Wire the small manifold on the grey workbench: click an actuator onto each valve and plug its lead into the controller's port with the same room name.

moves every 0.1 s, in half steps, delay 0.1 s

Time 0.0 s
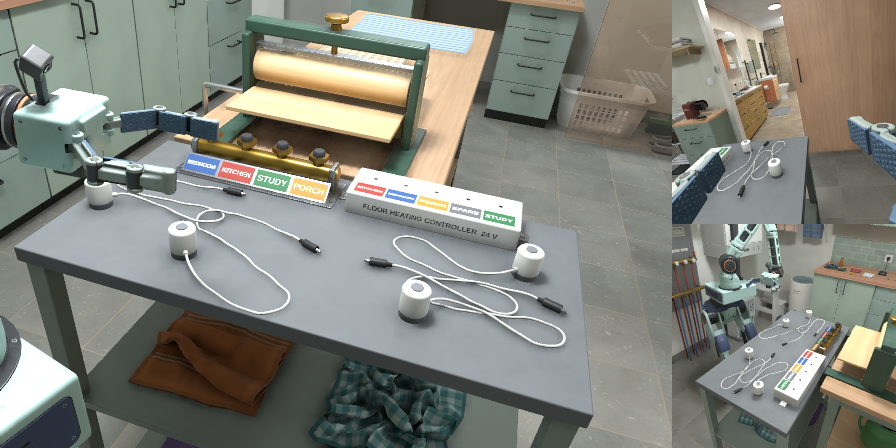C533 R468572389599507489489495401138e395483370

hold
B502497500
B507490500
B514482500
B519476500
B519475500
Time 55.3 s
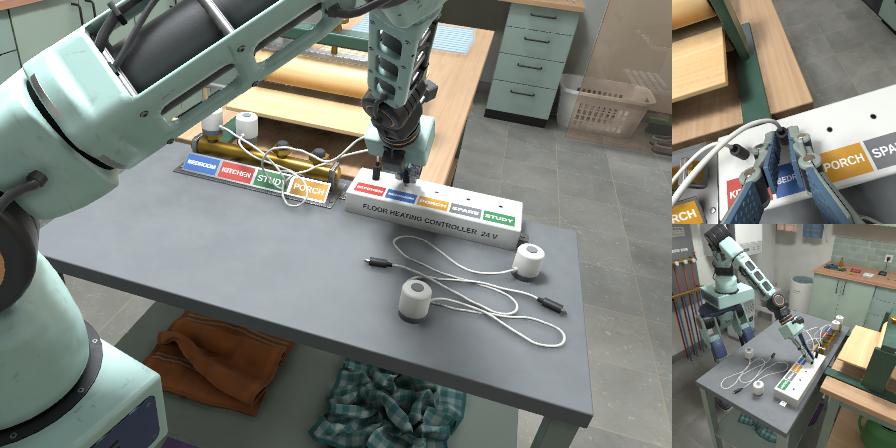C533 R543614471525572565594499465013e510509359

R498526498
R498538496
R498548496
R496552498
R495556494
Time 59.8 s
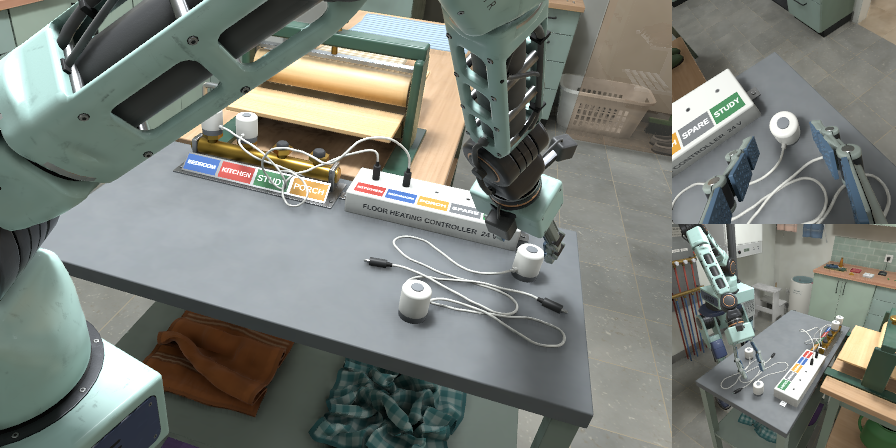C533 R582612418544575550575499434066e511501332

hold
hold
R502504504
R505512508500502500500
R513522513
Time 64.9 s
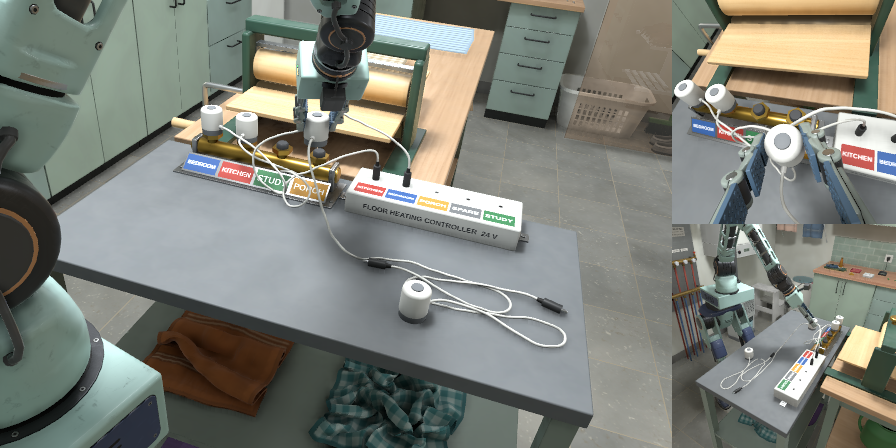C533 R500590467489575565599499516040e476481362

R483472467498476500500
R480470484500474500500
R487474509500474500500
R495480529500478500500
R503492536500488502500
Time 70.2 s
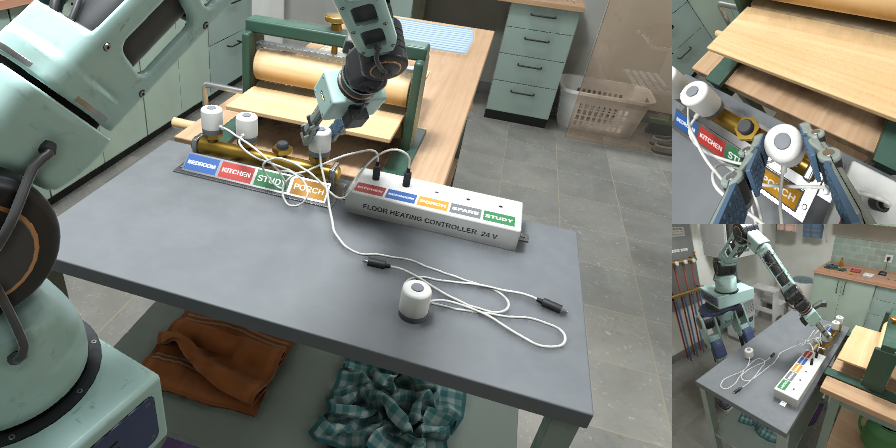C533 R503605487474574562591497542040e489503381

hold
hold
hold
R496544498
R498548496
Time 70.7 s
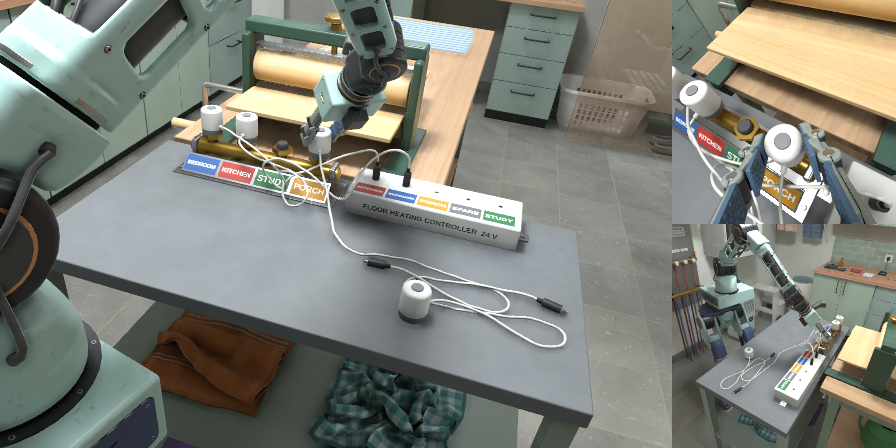C533 R503606487474574562591497542040e489503381

R498548496
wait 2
R496550496
hold
R498540496
R498526498
R500510498
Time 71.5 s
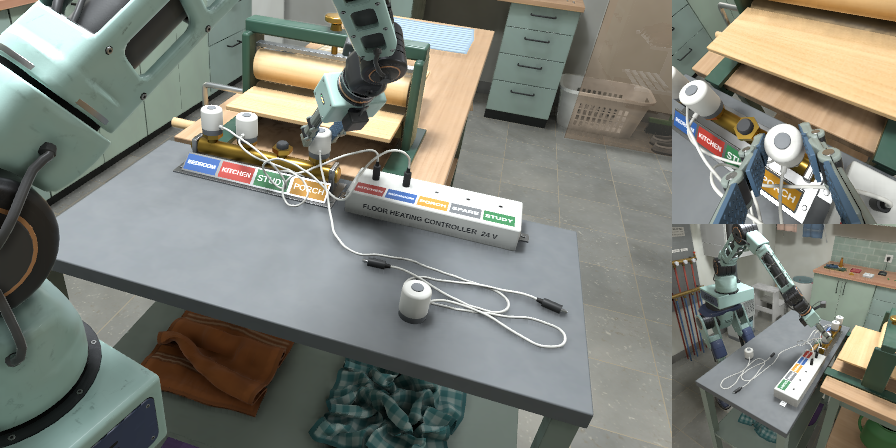C533 R503606487474574562591497542040e490504381

R500498498
R500494498
hold
R500494498
hold
R500498498500500500500
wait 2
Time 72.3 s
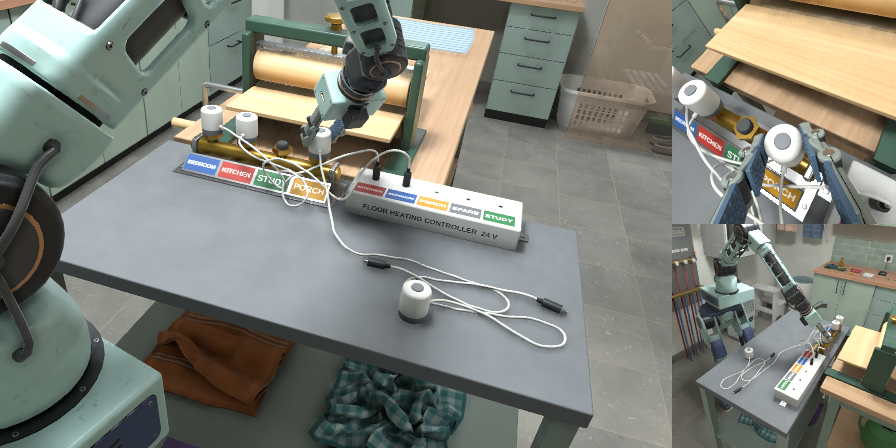C533 R503606487474575560591498542040e488503381

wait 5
R500498500500500500516
hold
R500500498
hold
hold
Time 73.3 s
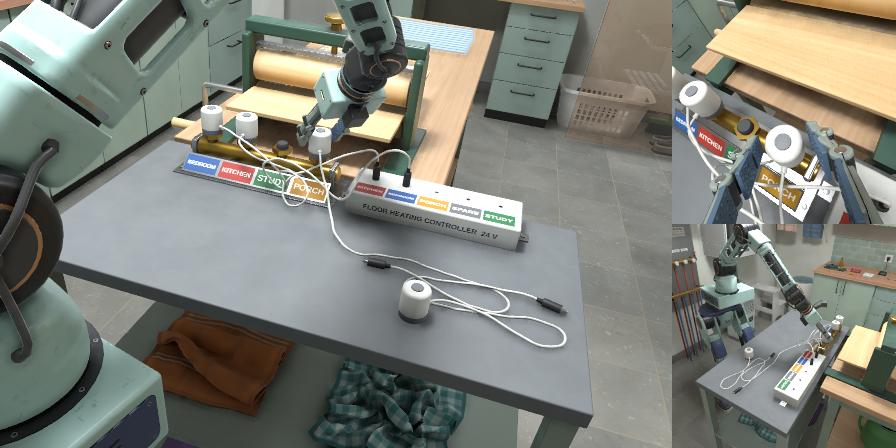C533 R503606487474575561591498542056e488502381

R502496496
R505486489
R510474479500494498500
R513468469501484492500
R519468462506472483500
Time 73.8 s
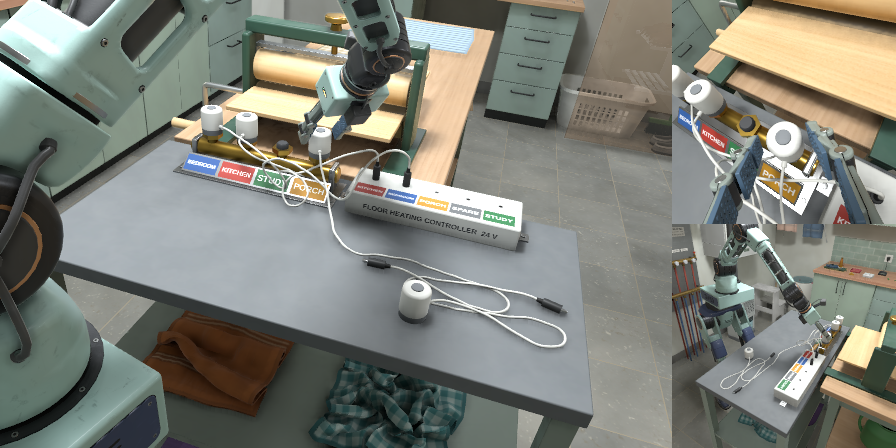C533 R504603484473575560590498543056e488500379

R518474458510458477500
R520482456513448471500
R520492456515440468500
R520500456517438468500
R520502458519438468487
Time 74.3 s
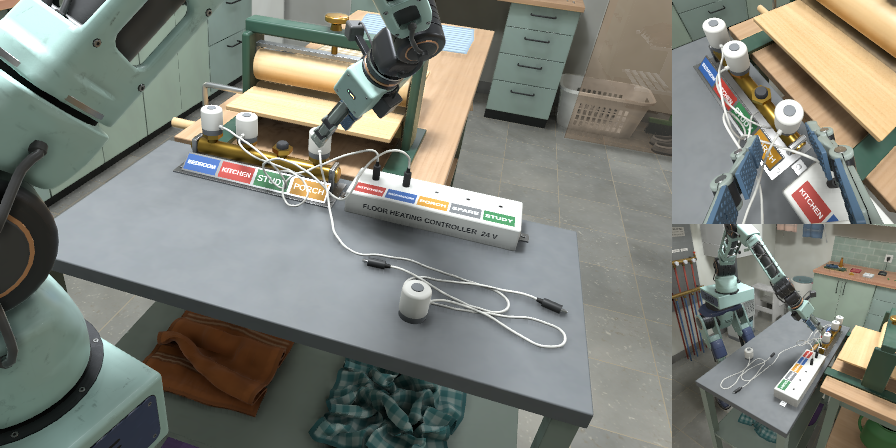C533 R509597473468576556563473573056e492497371

R520504456521436468500
R520506456521436470473
R520508456523436470500
R520508458525436472488
R520508456525436472500
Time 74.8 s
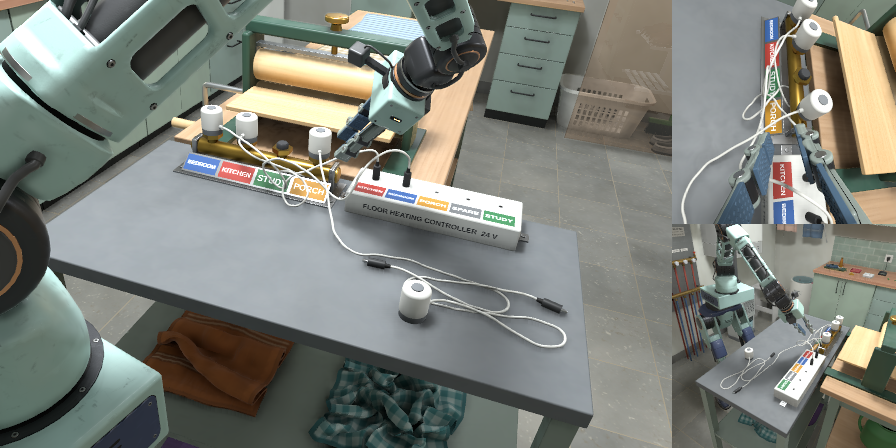C533 R515598461459577549502447585028e500500364

R520510456526436474500
R518512458528436475500
R520514458530436475500
R520514458532438477500
R518514458532438479500
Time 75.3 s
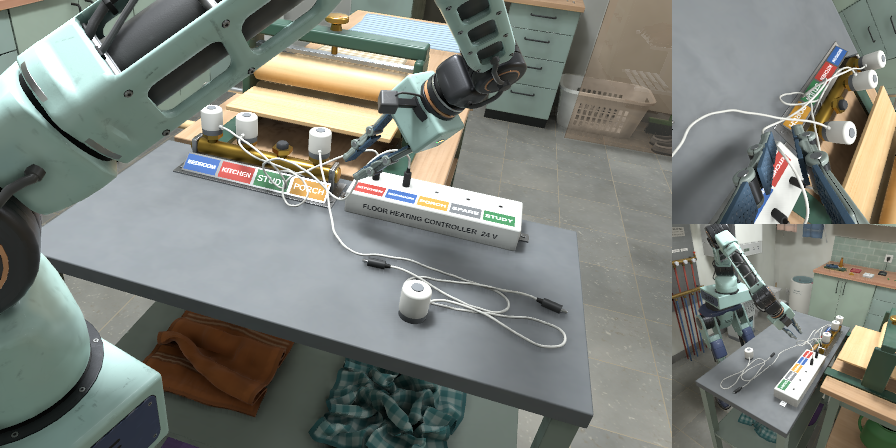C533 R521601449451577542443436552023e509506358

R518516458532438479500
R518518460534438479500
R518520460536438481500
R518522460537440483500
R518524460539438482500
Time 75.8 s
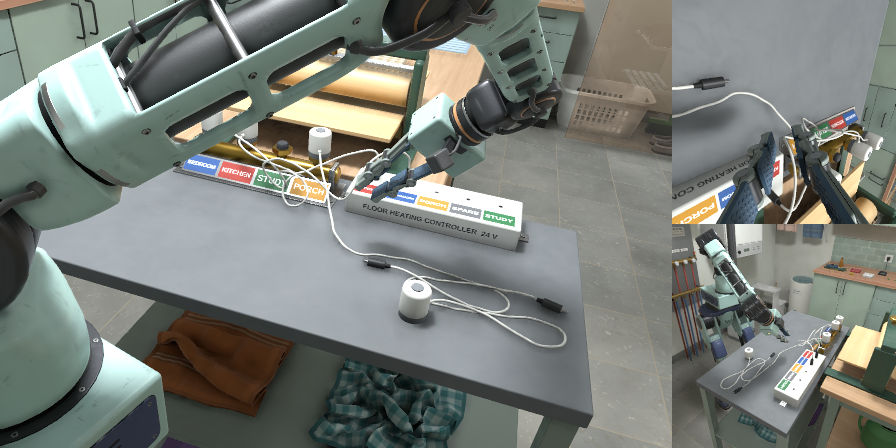C533 R526605438444575535418443490023e517515351

R517524464541440484500
R515528466541440486500
R513532469541440486500
R512534473541442488500
R510538477543444488500
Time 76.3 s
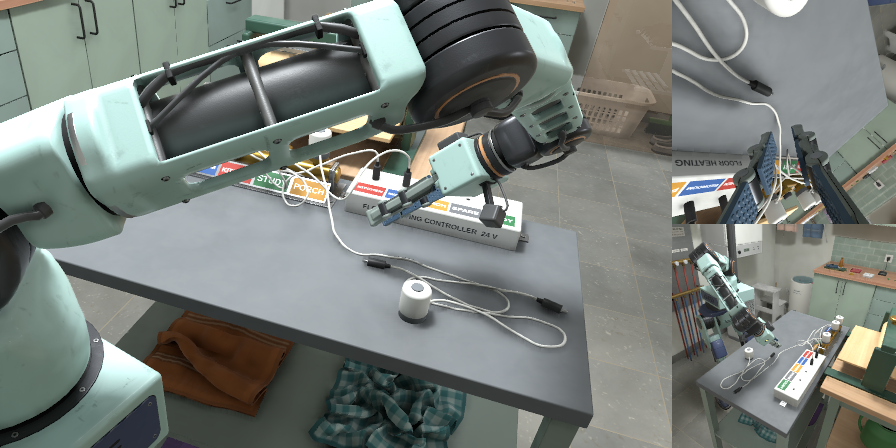C533 R530613428436572528436470430023e524528347

R508536483537452491500
R505530487531460493500
R501520494522474496500
hold
hold
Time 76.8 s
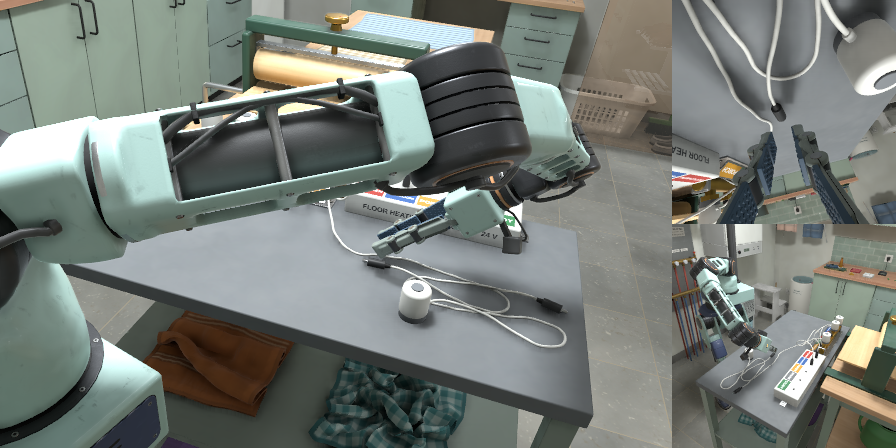C533 R532621424431568522469500405023e527541347

R500500500
R500506500
R500512500500498498500
R500520502500496498500
R500526502498496500500
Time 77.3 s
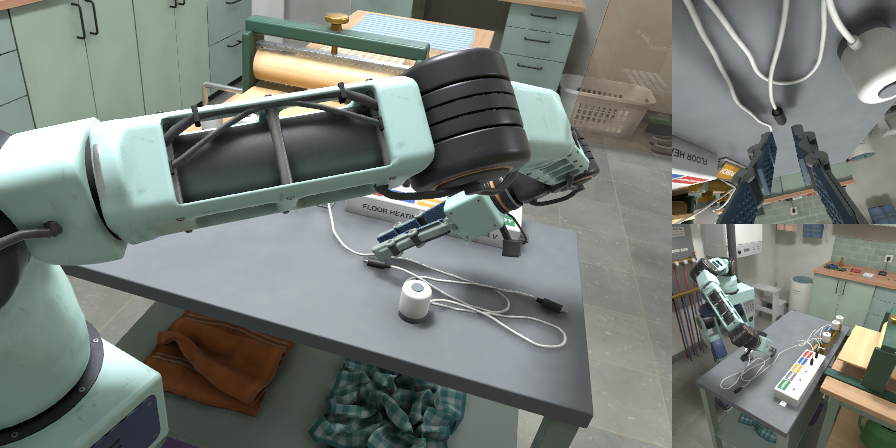C533 R532623424431569522470501405023e527541347

R500528500
R500524500
R500518500
R500510500
R500504500
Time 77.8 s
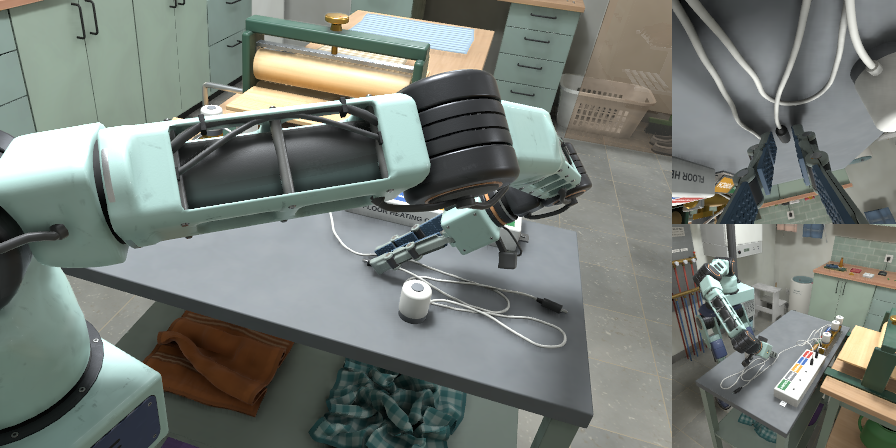C533 R532629424430569520472500404023e527546350

R500504500500500498477
hold
hold
hold
R500502500
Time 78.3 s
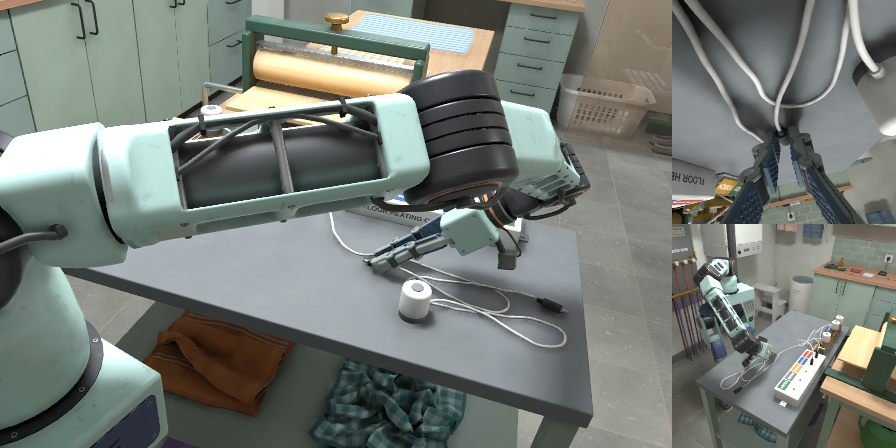C533 R532629424431569520472500404013e527546350

hold
hold
hold
R500494500504498496500
R502484502505496489500
R505466506510494479500
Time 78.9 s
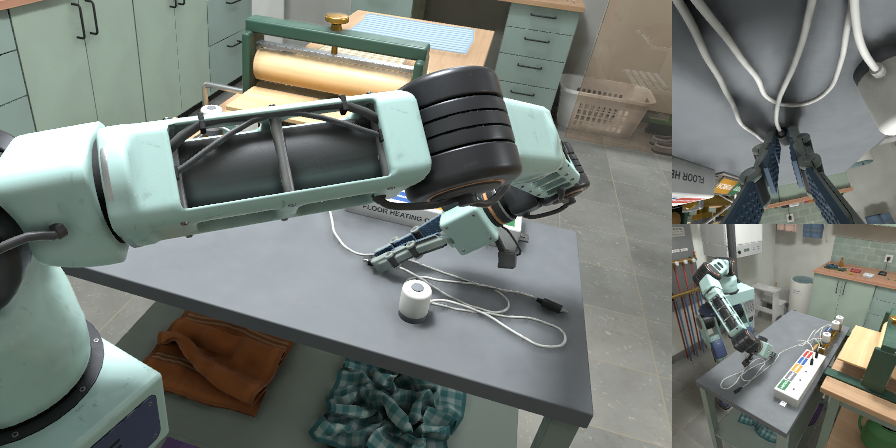C533 R532629424432570521473502404012e527545349

R507452509513492471500e493426467
R509438515515488462500
R514434523516486458500
R517436529516486456500
R521438534516484456500
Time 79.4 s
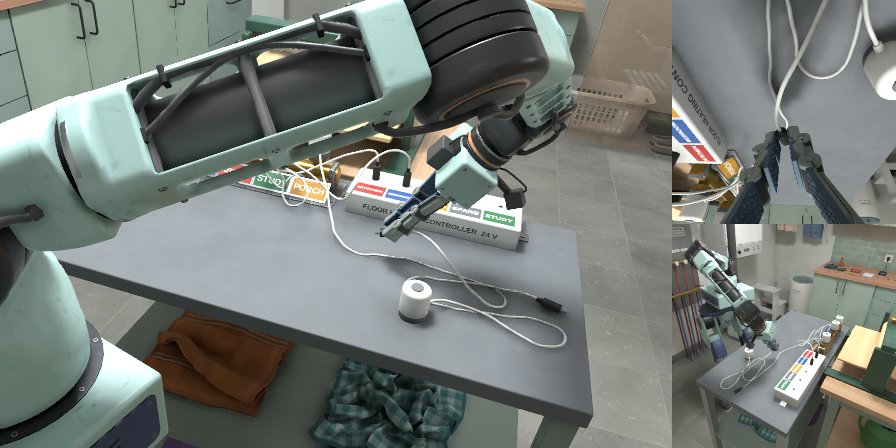C533 R535614428455586525487522403012e524524342

R524442540514484457500
R526448546514484455500
R529452552512482453500
R531458553510482453500
R533470557508484455500
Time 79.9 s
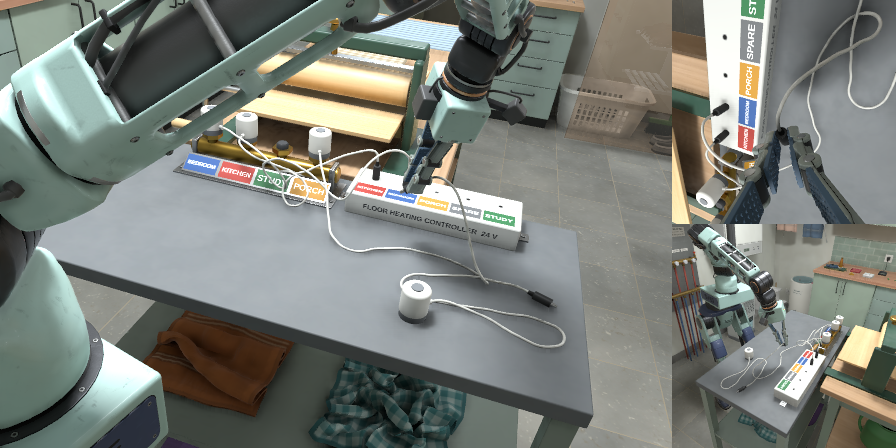C533 R542599441490594532515534407012e514506343

R536478561506484453500
R538490563504484451500
R536502563504484451500
R531520555502484452500
R529532548500486452500
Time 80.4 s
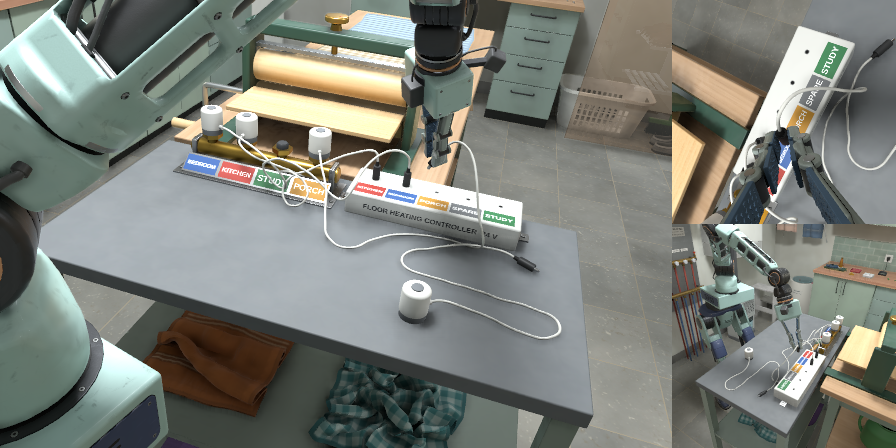C533 R551596457524589538542525413012e505499355

R522540538498486452500
R517544529498488454500
R510536519497490462500e426500585
R505526512497492470500e434506570
R504516504498496482500
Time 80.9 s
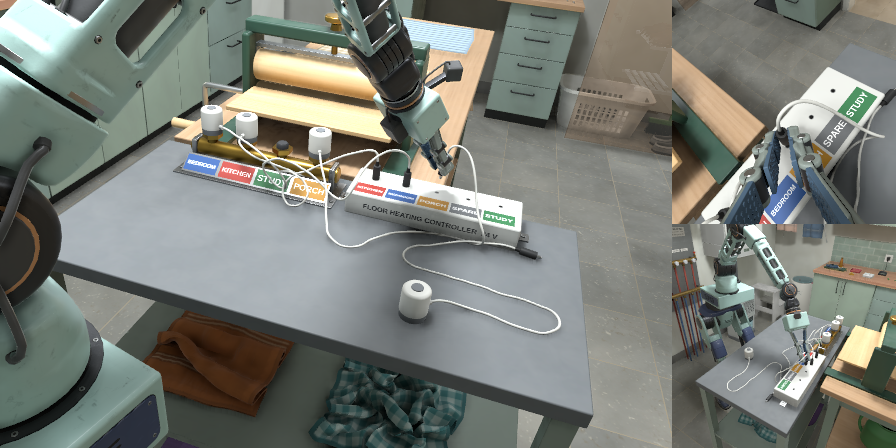C533 R555606466552575541559504419012e488498376

hold
hold
hold
R498508502
R496518504
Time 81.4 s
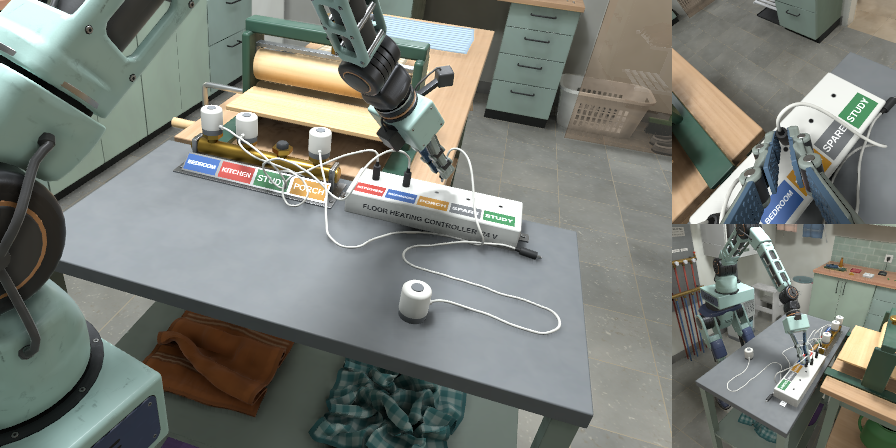C533 R556607467555572541560500420012e483499381

R496526504
R496528504
R498524502
R500518500
R500516498
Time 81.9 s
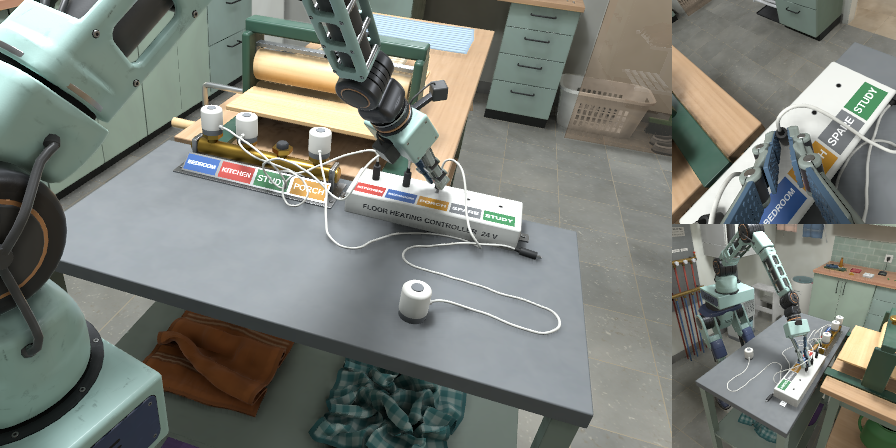C533 R555613468556572541560500420012e483502384

R500516498
hold
hold
R498522498
R498530496
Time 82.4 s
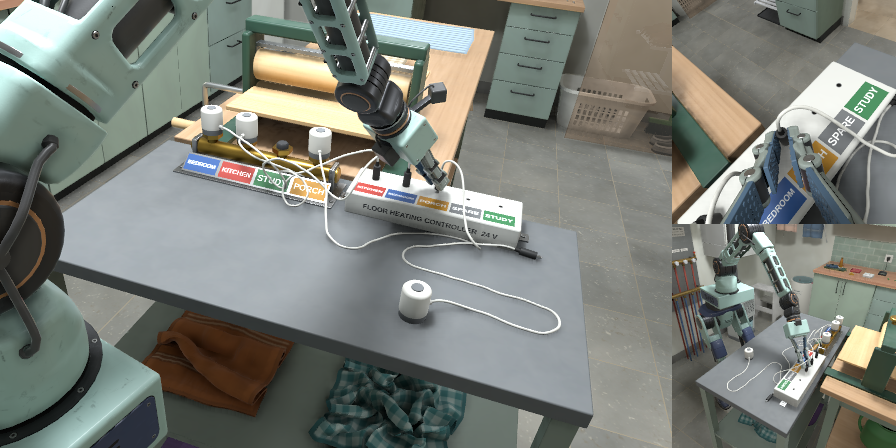C533 R555614468556571542560500420012e484503385

R498540496
R497550494496500504500
R497560494
R497568494
R497556494
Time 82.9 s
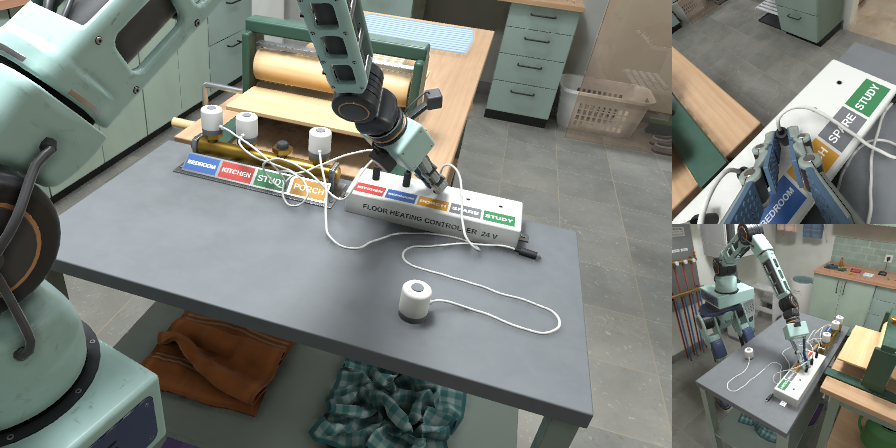C533 R555616468558569543560500420013e486504385

R497552494
R499542494
R500528496
R500512498
R502500498
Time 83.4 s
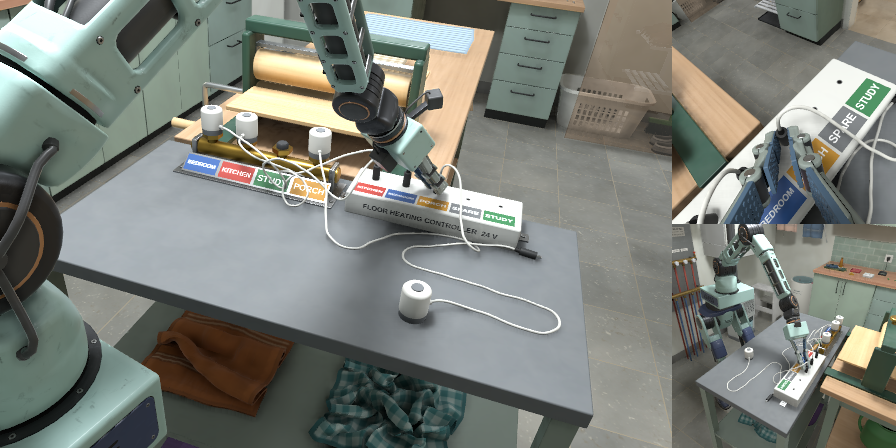C533 R555616468557570542560500420012e485504385

R502496498
hold
hold
R502496498500500500512
hold
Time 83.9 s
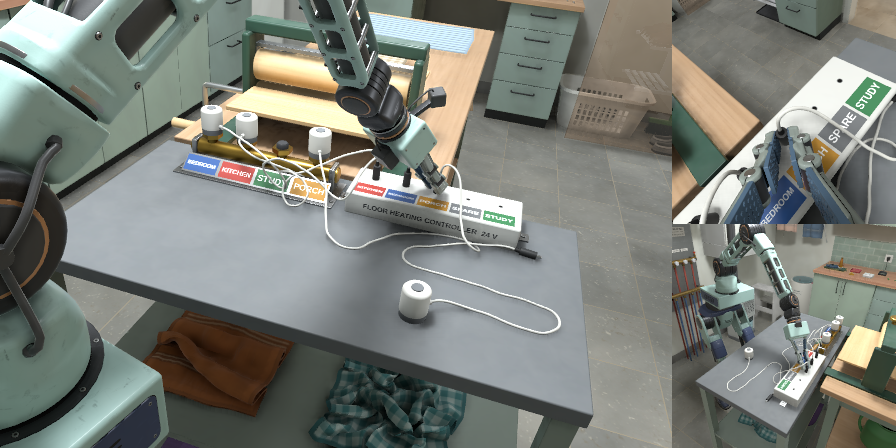C533 R555616468555572541560500420012e484503386

hold
hold
R496502500
R492494497
R487484491500502502500
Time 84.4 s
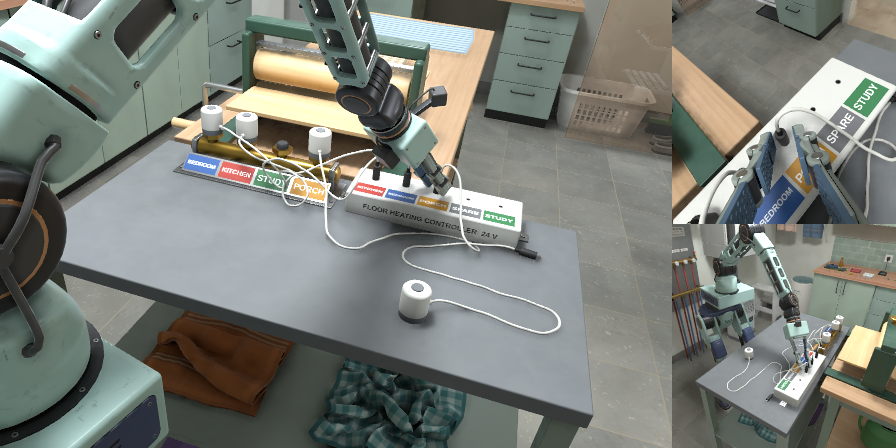C533 R555615467556572541560500420024e484503385

R481472486505508508500
R478468478509514513500
R479464474516524525500
R483466469521534534500
R491472467524542540500
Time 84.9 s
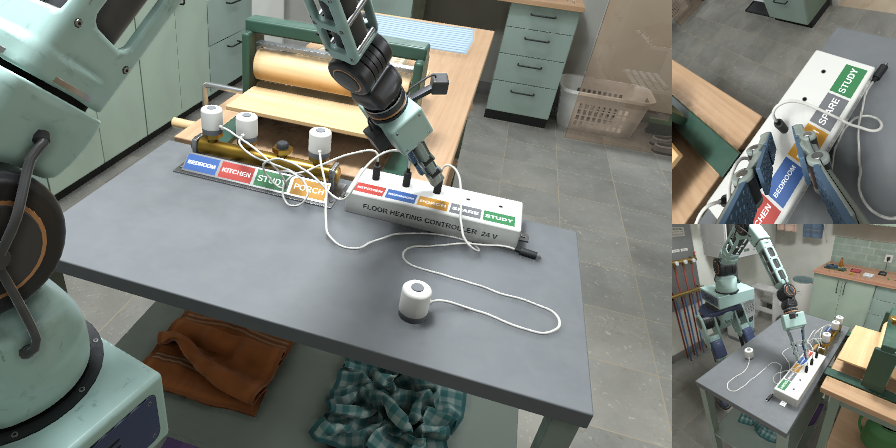C533 R550607462551576541547516413024e481495379

R495478464524548544500
R498482462522550546500
R500486462520550544500
R502490460520552544500
R502492460518552545509
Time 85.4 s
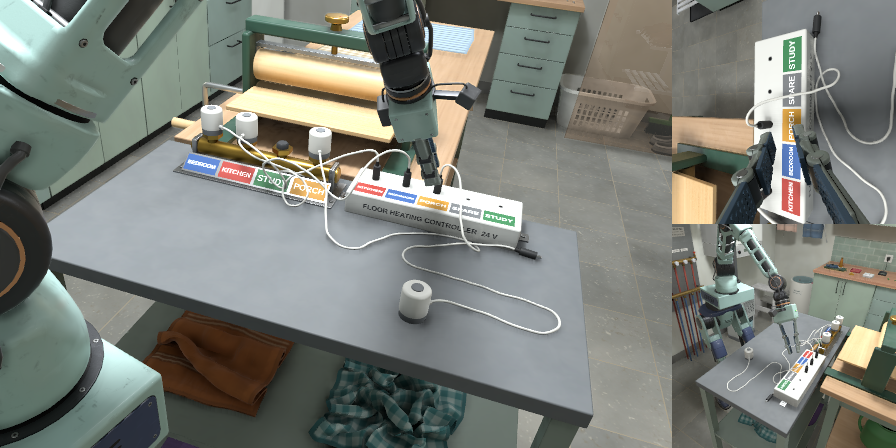C533 R549601452536585538493543410024e491491363

R502492458516554545500
R502494460512554543526
R502496460510556543500
R502496458508556543520
R504498455506556544500
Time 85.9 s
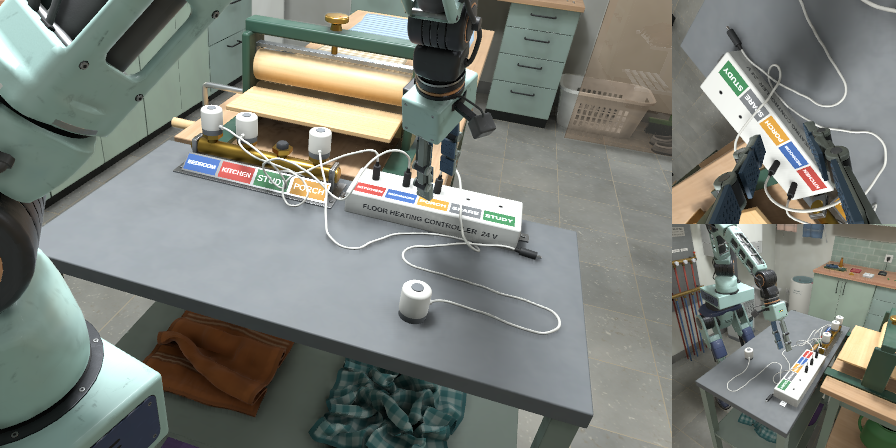C533 R550600440519592535434538436052e498491351

R504496457504556542510
R504498457502558542500
R504500457498558540500
R504502457496558541500
R504502459494558541500
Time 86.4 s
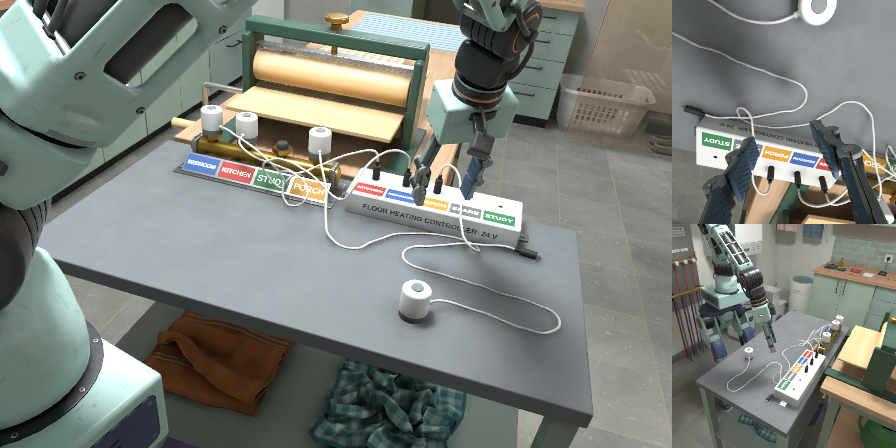C533 R551599429500595532402506483066e502493345

R504502457492558539500
R502502458490558539500
R502504458488558539500
R504506457485558538500
R502508458481556538500
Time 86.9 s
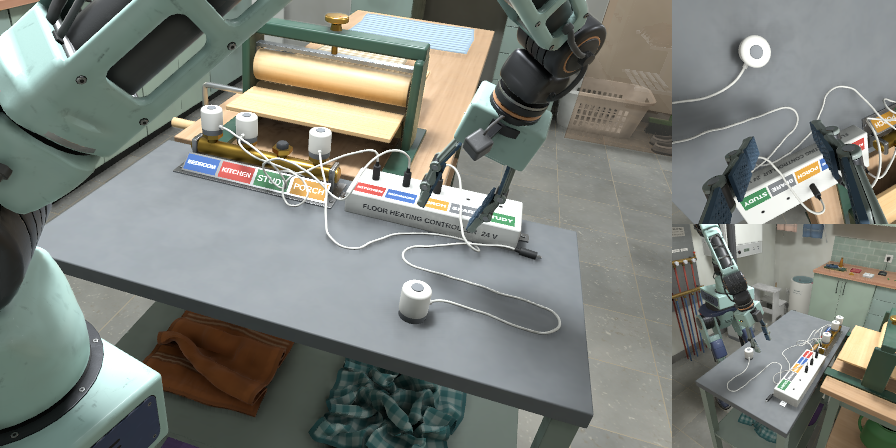C533 R552600417482594529412471538066e505496344

R500508458479556538500e522524500
R502510460477556536500e522526500
R502510460475556536500
R500512460473554537500
R498516460471554535500
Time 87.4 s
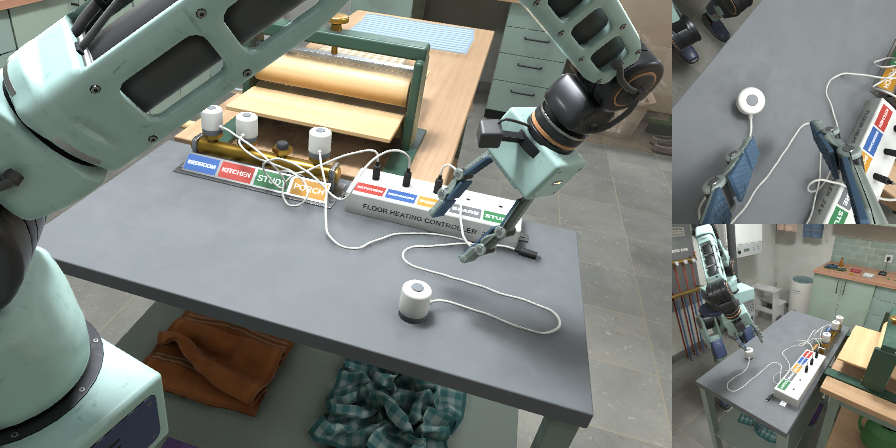C533 R552602406464590525457460581066e510502345

R498520462469554535500
R495522466467552535500
R493526472465550533500
R492528479467546529500
R493526485470538525500
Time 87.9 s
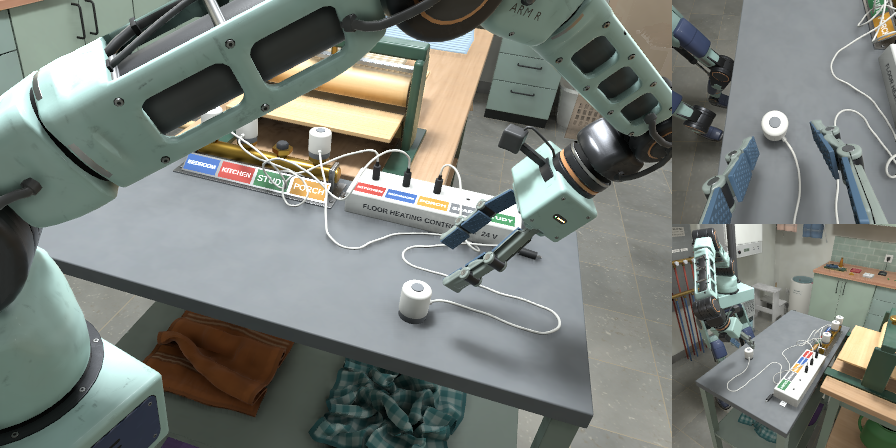C533 R551608397447582521513484598066e516512348

R493520491476528520500
R494512497485516511500
hold
R500500500
hold
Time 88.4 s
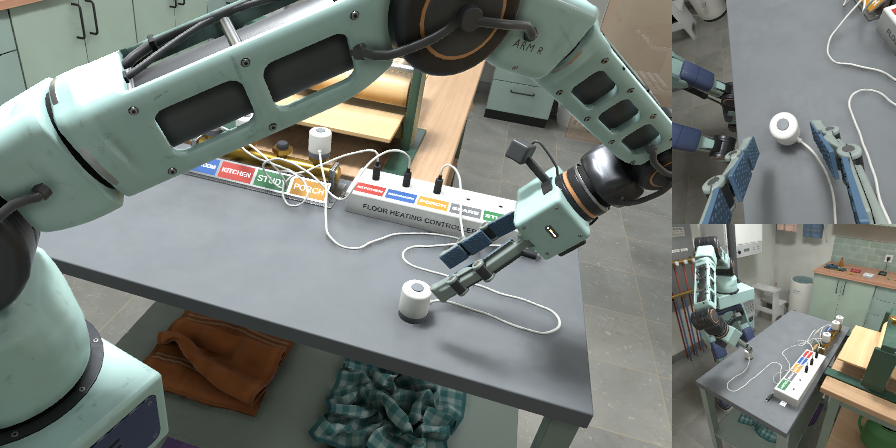C533 R550611395441578519531501595066e519518350

hold
hold
R494508501
R488516503
R478528506502500500500
R473536509
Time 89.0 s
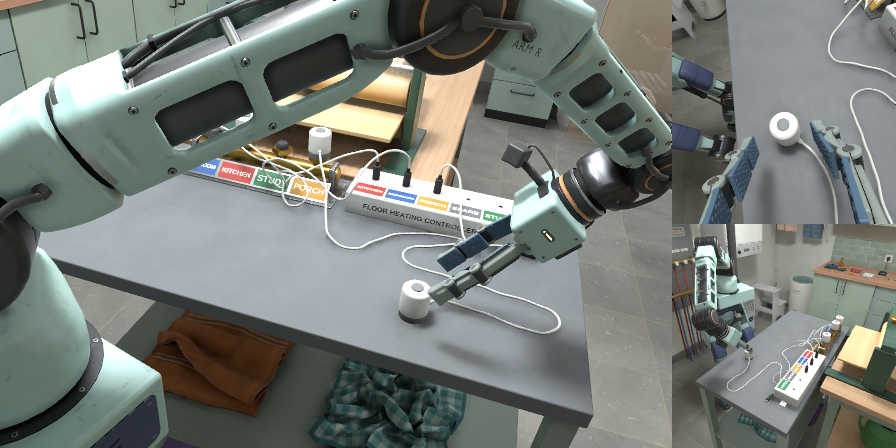C533 R548613395441578519531500595066e519518350

R471538509
R475534508
R480526506
R486518503
R492510503
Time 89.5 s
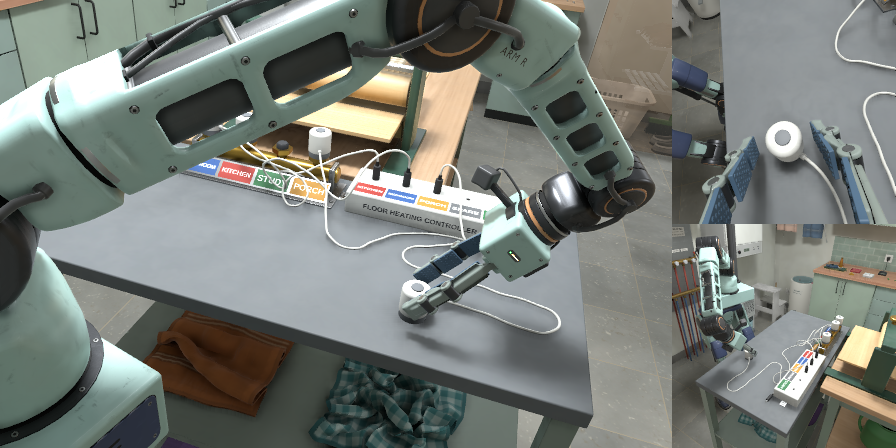C533 R542622398441578519531500595066e518518352

hold
hold
R500500500500500500460
R500500500500500500460
R500500500500500500460
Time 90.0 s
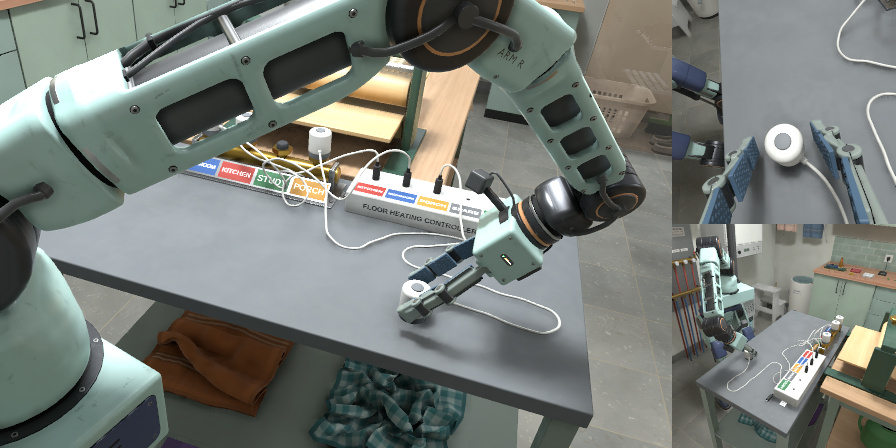C533 R541624398441578519531499595064e518518352

R500500500500500500460
R500500500500500500460
hold
hold
hold
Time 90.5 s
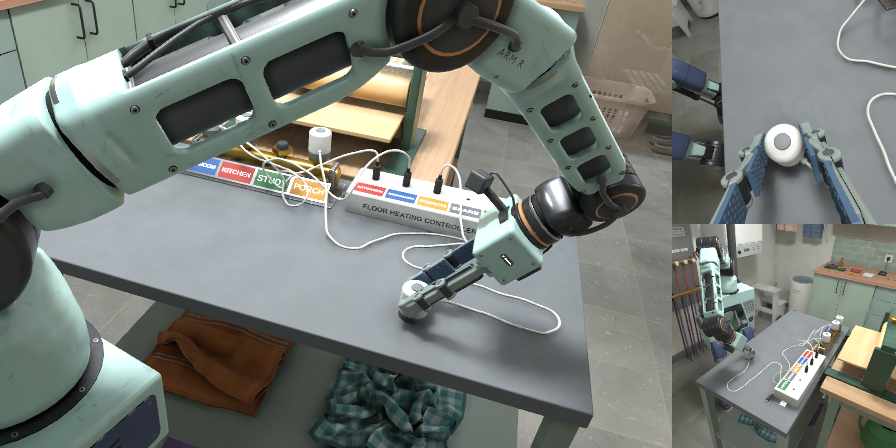C533 R541624398441578519531499595040e518518352

R496488502500504498500
R493476507498510496500
R484458518493520495500
R473444529491528493500
R458438542491534491500
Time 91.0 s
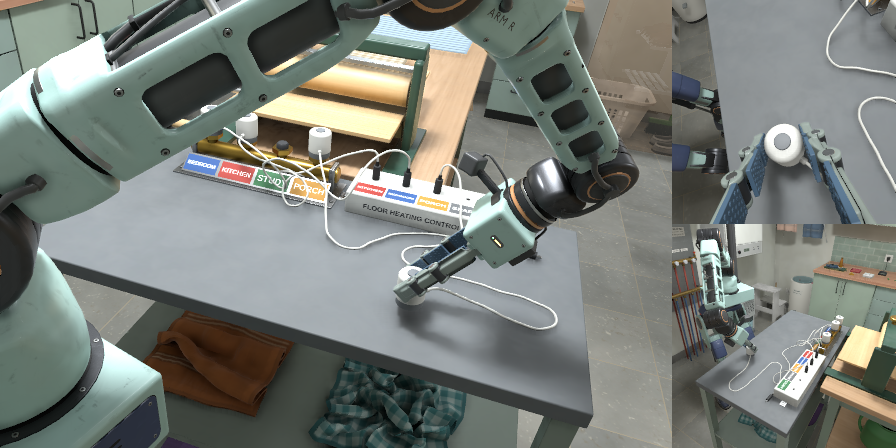C533 R538617401446581523541501591040e515511351

R445436553491540489500
R437444562491542491500
R434454566491542493500
R432464571495544492500
R430468573497544492500
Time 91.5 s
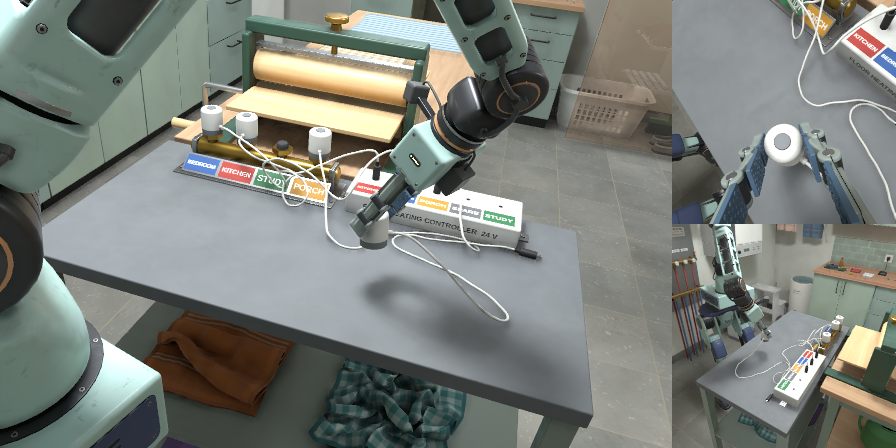C533 R522603416465587534572502569040e494488353

R429472575499544494500
R431478575502544496500
R429480577504544498500
R429482577506544497500
R431484581508544497500
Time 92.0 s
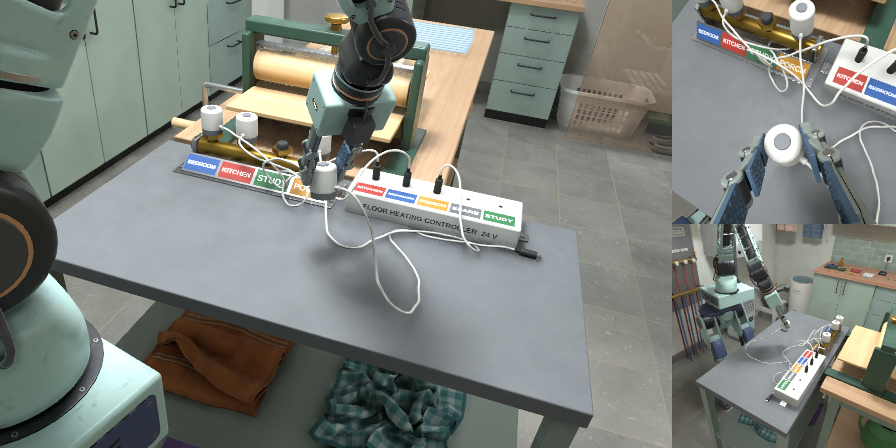C533 R503596437486588546594498534040e473477354

R433486582510544499500
R435488584512544501500
R442492586512542501500
R448496585514542503500
R456500584516538503500
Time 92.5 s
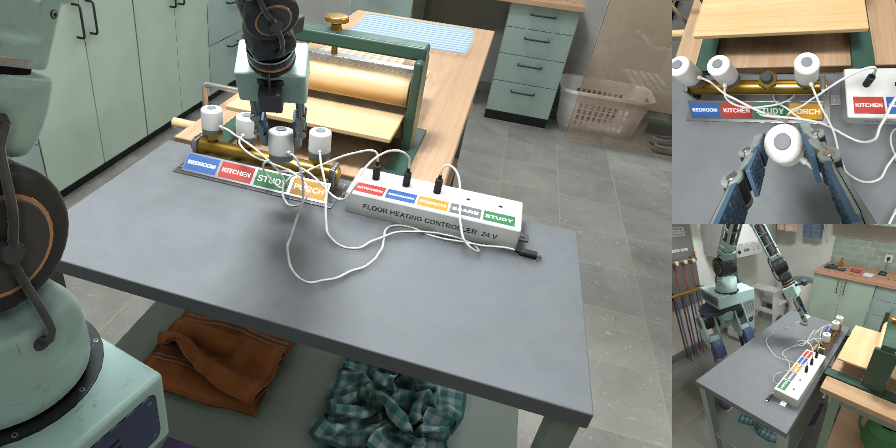C533 R485594460507583556600497493040e459475361

R469502573514532501500
R480502562512526501500
R489500535508514501500
hold
hold
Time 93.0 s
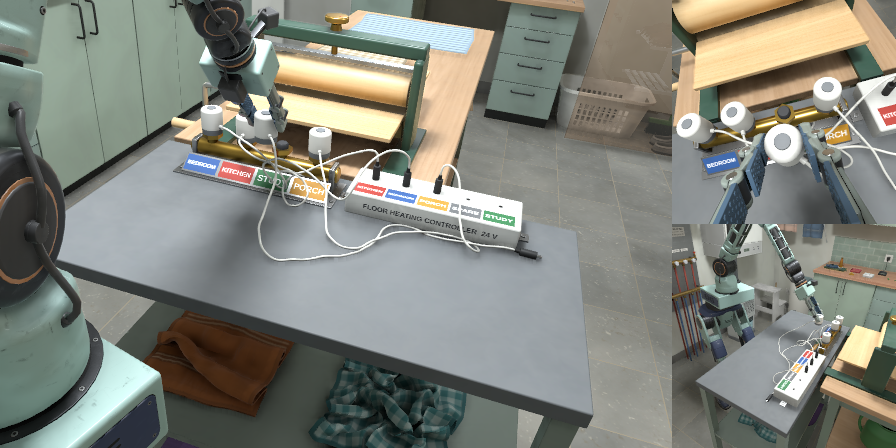C533 R478594475519577561595500470040e447479372

hold
hold
R503504512
R508506525
R514514545
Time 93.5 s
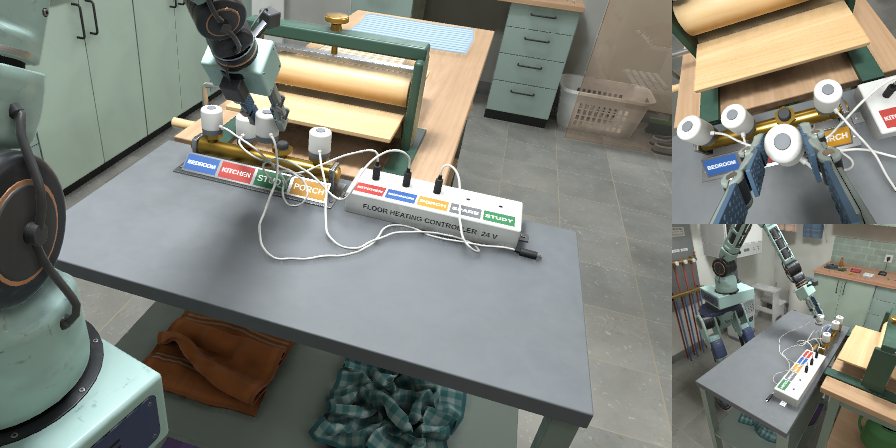C533 R479594476519577561595501470040e448479373

R519516558
R520520562
R519522556
R514524541
R508524521
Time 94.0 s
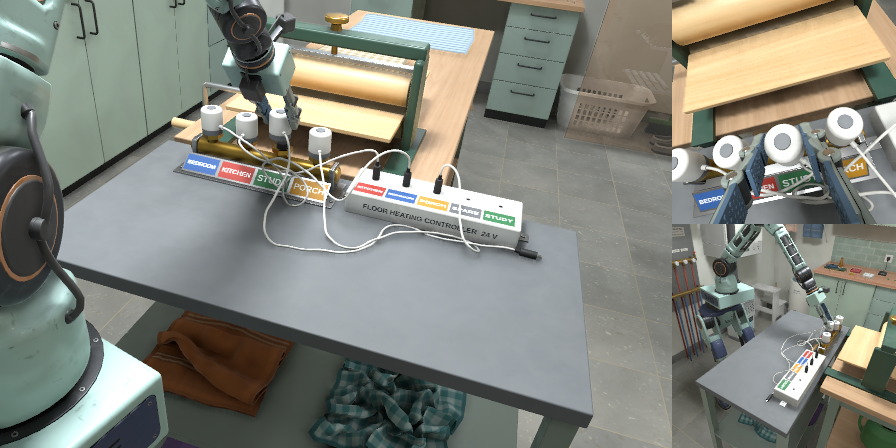C533 R484600491518577561596501471040e446488385

R503520508
R500516502
R500514500
R500510500
R500510500
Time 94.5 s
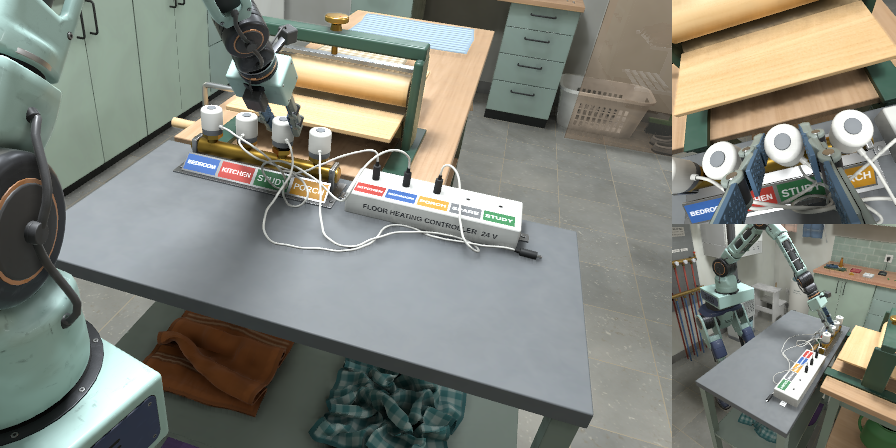C533 R484604493519576562595501470040e450492389

hold
hold
R498514498
R498520498
R498530498
R498538498
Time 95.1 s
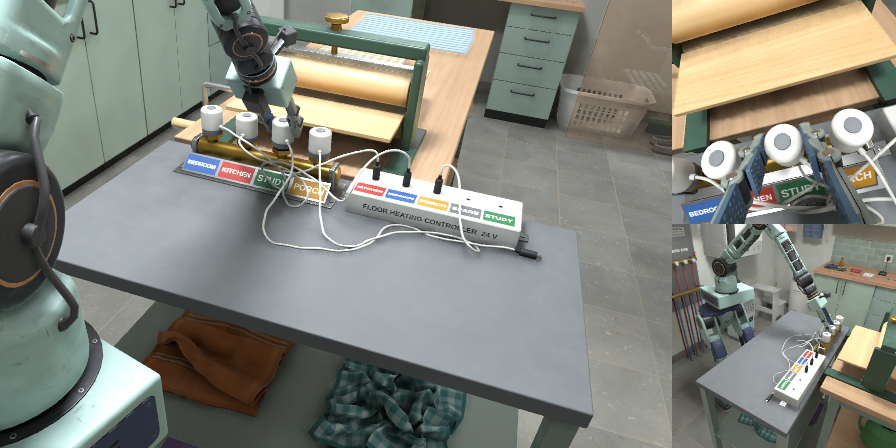C533 R484605493519576562595501470040e452492389

R498544498
R498550498
hold
hold
R498534498
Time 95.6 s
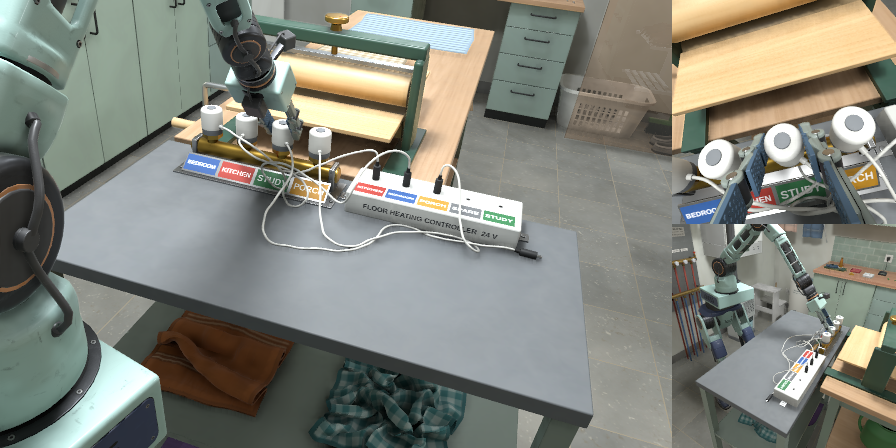C533 R484606493520575563595500470040e455493389

R498522500
R498510500
R498498502
R498496502
hold
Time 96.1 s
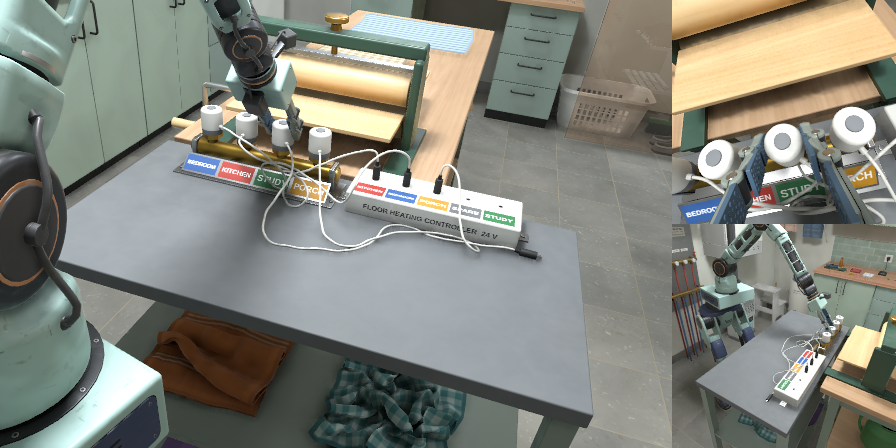C533 R484606493519577561595500470040e451492389

R498494500
hold
R500500500500500500500
hold
hold
